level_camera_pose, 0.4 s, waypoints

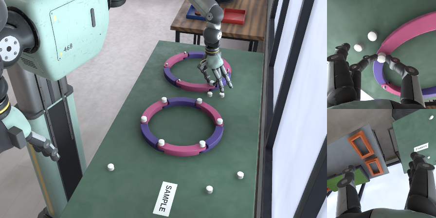R -267 496 427, 0 100 0, 52 0 85, 126, tips 0 -75 145, 23 74 147, 0 74 147, -23 74 147. L 224 890 1316, 8 100 -2, -68 7 73, 15, tips 0 18 143, 23 -78 145, 0 -15 146, -23 -89 140. Base. Camera 934, 0 62 78, 100 -1 0
R433624357500600500552500585126t500500500i500500500m500500500r500500500 L556723579508600498432507573015t500500500i500500500m500500500r500500500 B500500500

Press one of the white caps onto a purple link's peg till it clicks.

R434624357500600500552500585126 L556722579507600498432507573019t500503500i500498500m500497500
